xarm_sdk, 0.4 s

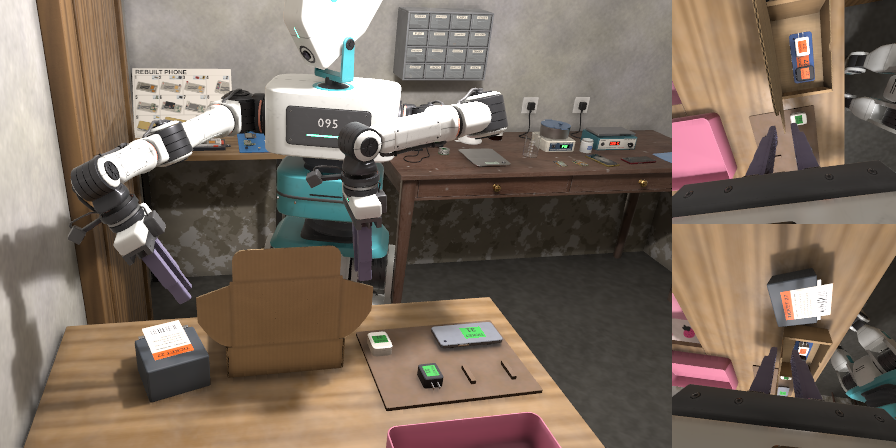R 615 -202 211, -14 47 -87, -96 -29 -1, 26. L 512 125 235, -2 8 -100, -96 -29 -1, 26. Base. Camera 1541 173 818, -90 -9 -43, -12 99 4
right.set_servo_cartesian([615.0, -201.9, 210.5, -179.5, 29.4, -72.8])
right.set_gripper_position(173)
left.set_servo_cartesian([512.5, 124.8, 235.4, -179.6, 4.9, -72.8])
left.set_gripper_position(175)
base.move(0.0, 0.0, 0.0)

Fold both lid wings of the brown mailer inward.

right.set_servo_cartesian([609.1, -181.0, 174.7, -179.6, 30.0, -72.4])
left.set_servo_cartesian([512.7, 128.7, 195.4, -179.6, 5.0, -72.8])
